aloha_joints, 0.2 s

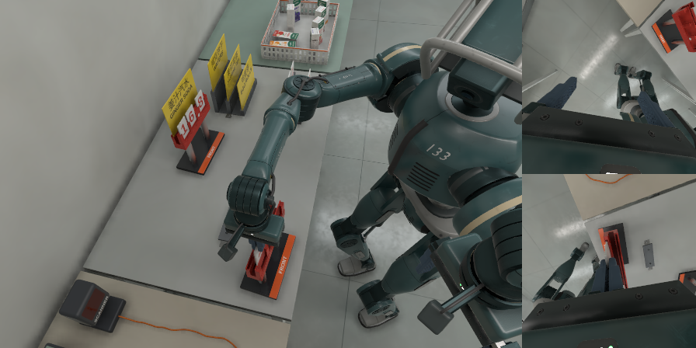R joints 103 -10 -90 47 -79 97 2, 518 86 1109, 0 1 -100, 82 -57 -1, 3. L joints 9 133 22 103 -39 105 -155, 297 339 1308, 0 0 -100, 0 -100 0, 110. Torso joints 429. Base. Camera 546 397 1822, -10 -57 -82, -96 26 -7
[0.159, 2.323, 0.392, 1.789, -0.680, 1.839, -2.699, 1.00, 1.804, -0.171, -1.564, 0.825, -1.373, 1.699, 0.041, 0.03, 0.429, 0.000, 0.000, 0.000]

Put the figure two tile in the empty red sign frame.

[0.159, 2.323, 0.392, 1.789, -0.680, 1.839, -2.699, 1.00, 1.794, -0.175, -1.575, 0.832, -1.378, 1.700, 0.048, 0.00, 0.429, 0.000, 0.000, 0.000]
